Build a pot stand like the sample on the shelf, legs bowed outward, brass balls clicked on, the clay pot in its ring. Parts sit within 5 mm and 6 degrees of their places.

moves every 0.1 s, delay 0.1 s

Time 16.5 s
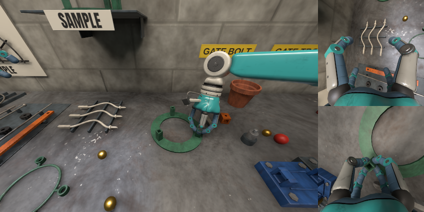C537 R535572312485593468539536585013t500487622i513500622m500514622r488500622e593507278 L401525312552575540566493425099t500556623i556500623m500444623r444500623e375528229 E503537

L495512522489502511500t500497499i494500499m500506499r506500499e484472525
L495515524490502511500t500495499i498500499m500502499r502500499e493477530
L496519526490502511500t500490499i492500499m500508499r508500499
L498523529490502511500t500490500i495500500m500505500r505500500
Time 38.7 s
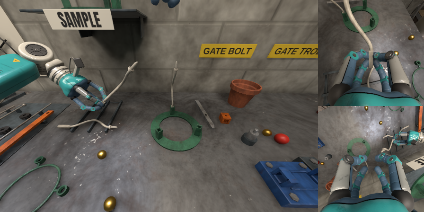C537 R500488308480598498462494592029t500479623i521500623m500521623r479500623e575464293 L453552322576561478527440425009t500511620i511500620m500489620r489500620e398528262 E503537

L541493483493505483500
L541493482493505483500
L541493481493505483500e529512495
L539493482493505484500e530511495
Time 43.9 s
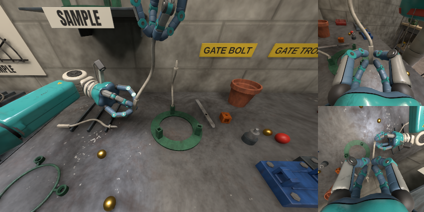C537 R498501309477597500473494596009t500487621i510500620m500510621r487500622e577471293 L480545310590516459485423438021t500518621i517500622m500483621r483500621e416536261 E503537

R512502501497518497500i472499477m499469474r534499471 L463510507504495516500i505500501m500496501
R511502501497518498500i472499477m498469474r534499471 L459511507505495517500t500501501m500498501r498500501
R512502502497519498500i472498477m498469474r534499471 L460510507505495518500
R513501502497519498500i472498477m498469473r534498470 L461509506504495518500t500501500e477489497
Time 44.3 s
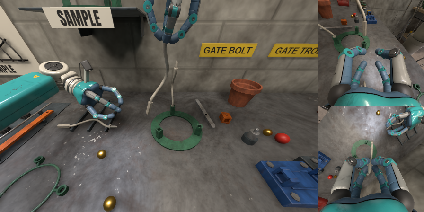C537 R503502310481598500500499600009t500487621i510500621m500510621r488500622e580471292 L464550314586539468509426433032t500522623i523500623m500477623r477500623e405533259 E503537

R512501501497518497500t499524482i472498477m498469473r534498470 L462507506504496518500e479489497
R512501500497518497500i472498477m498469474r534498470 L463505505505496518500e478489497
R513503500497518498500i472498477m498469474r534498470 L464503504505496518500e478490497
R514503500497519498500i472498477m498469473r534498470 L465501503504496518500
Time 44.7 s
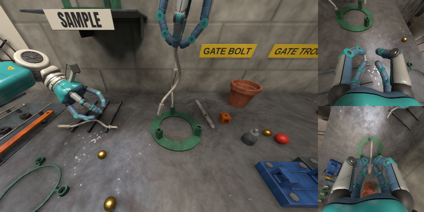C537 R509504311485599500528504596009t500487621i510500621m500510621r488500622e583472292 L447555317574563477532437430033t500523623i523500623m500477623r477500623e395530258 E503537

R514503498497519497500t499524482i472498477m498469473r534498470 L466501502504497518500
R515503497497518497500t499524482i472498478m498469474r534498470 L466500502504497519500
R516505496498518497500t499524482i472498478m498469474r535498470 L467501502504497519500
R516505495498519497500t499524482i472498478m498469474r535498470 L469503501504498518500
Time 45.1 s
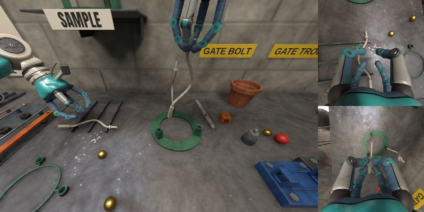C537 R515507311489599499553506584009t500487621i510500621m500510621r488500622e587473291 L431556319554583485552453429033t500523623i523500623m500477623r477500623e386524257 E503537

R517505496498519497500t499524482i472498478m498469474r535498470e515492496 L471506501505498518500e489493496
R519504497498518497500t499524482i472498478m498469474r535498470e518488495 L472509500505498518500
R521501499499518497500t499524482i472498478m498469474r535498469 L473511499505498518500
R522500499499518497500t499524482i472498478m498469474r535498469 L475514499505499518500
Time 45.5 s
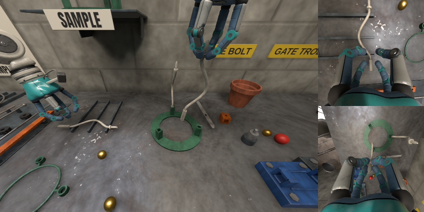C537 R523509310493600499575506566009t500487621i510500621m500510621r488500622e594471289 L418560320530595493564474428033t500523623i523500623m500477623r477500623e380521255 E503537

R523499501500518496500t499524482i472498478m498469474r535498469 L477514498504500518500
R523498502500518496500i472498478m498469474r535498469 L480513498504499516500
R518501502500514497500i472497478m498469474r535498469 L485509498503499511500
R510508500500508498500t499524482i473497479m497469475r535498469 L493504499501500505500
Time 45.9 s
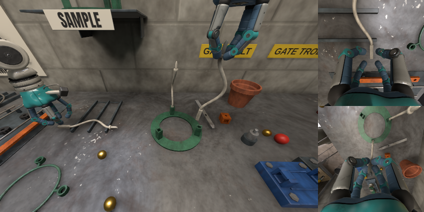C537 R533510311498600500590502543009t500487621i510500621m500510621r488500622e600470286 L408567319506600499569495428033t500523623i523500623m500477623r477500623e377519253 E503537

R504509499t499524482i473497479m497469475r535498469
R501504499i473497479m497470475r535498469
R500500499500500500500t499524481i473497479m497469474r535498469
Rt499524481i473497479m497469474r535498468
